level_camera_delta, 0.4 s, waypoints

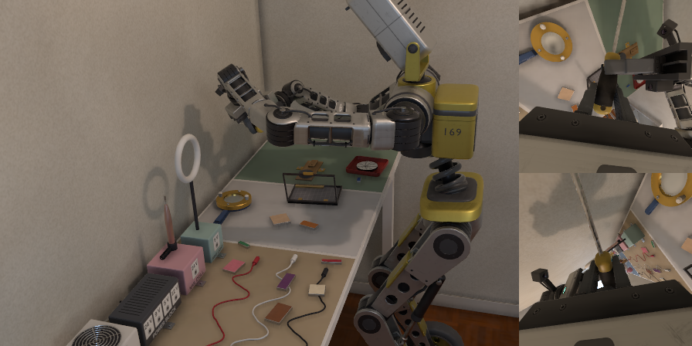R -75 686 1841, -67 30 -68, 43 90 -3, 25. L -60 672 1804, 30 88 38, 76 -46 47, 31. Base. Camera 949, -3 42 91, 100 8 0

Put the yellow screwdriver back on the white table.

R499500500501500501527 L501500499500500500469 B500500500
